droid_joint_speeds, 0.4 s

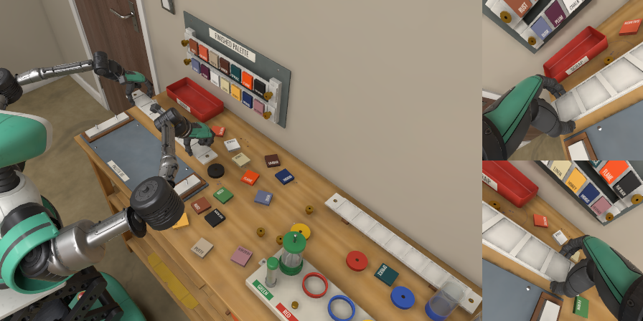R joints 130 30 -113 93 79 -63 67, 626 -69 99, 0 1 -100, 100 0 0, 55, tips 15 13 125, 23 82 125, 6 82 125, -10 43 56, -22 42 51. L joints 118 62 -97 95 76 -65 37, 628 295 100, 0 0 -100, -100 0 0, 55, tips 15 -12 124, 24 -82 125, 7 -82 125, -10 -43 56, -22 -42 51. Torso joints 163. Base. Camera 104 -862 1042, 46 51 -73, 74 -68 -1

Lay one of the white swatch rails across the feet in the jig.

[0.03, 0.05, 0.00, 0.12, -0.03, -0.03, 0.07, 0.59, 0.000, 0.000, 0.000, 0.000, 0.000, 0.000, 0.000, 0.000, 0.000, 0.000, 0.000, 0.000, 0.000, 0.000, 0.000, 0.01, 0.07, 0.01, 0.13, -0.02, -0.03, 0.05, 0.59, 0.000, 0.000, 0.000, 0.000, 0.000, 0.000, 0.000, 0.000, 0.000, 0.000, 0.000, 0.000, 0.000, 0.000, 0.000, 0.000, 0.000, -0.001, -0.001]
